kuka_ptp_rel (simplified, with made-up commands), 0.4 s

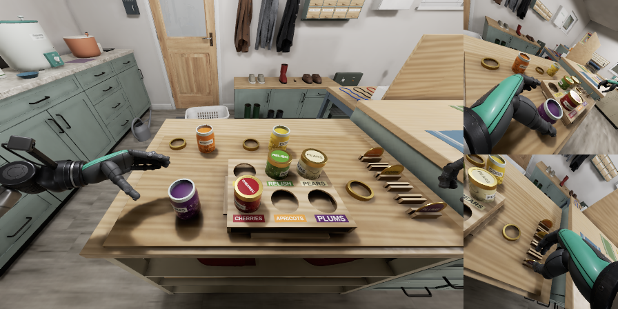R joints 146 122 -109 123 78 -81 4, 376 -491 154, 1 -1 -100, 100 -4 1, 22, tips 15 28 124, 24 66 125, 6 65 125, -10 40 66, -21 39 60. L joints -3 58 14 117 123 -57 13, 431 200 141, -24 -91 -35, -97 26 -1, 96, tips 15 13 123, 22 -105 124, 5 -106 125, -12 -107 122, -28 -103 103. Torso joints 183. Base. Head 0 30. Camera 178 0 435, 75 0 -66, 0 -100 0

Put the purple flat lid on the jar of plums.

R: PTP_REL {A1 0.04, A2 3.49, A3 1.18, A4 -6.31, A5 2.64, A6 0.34, A7 -11.41}
